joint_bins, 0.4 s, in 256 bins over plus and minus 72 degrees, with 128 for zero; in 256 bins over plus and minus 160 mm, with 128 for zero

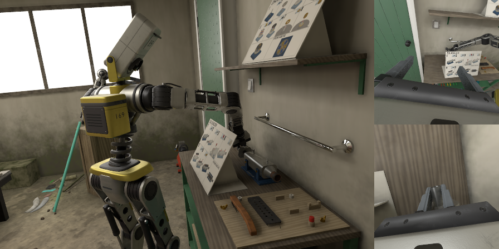R joints 77 44 -113 64 -98 33 -15, 598 -343 63, 45 3 -89, 64 -71 29, 23. L joints 36 52 18 117 -73 86 -22, 403 256 519, 51 -80 -30, -86 -49 -14, 110. Torso joints 465. Base. Camera -710 -820 552, 82 53 -21, 53 -84 -9

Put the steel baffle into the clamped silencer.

130 131 123 133 122 125 135 3 127 128 128 128 128 128 128 255 129 128 128 128
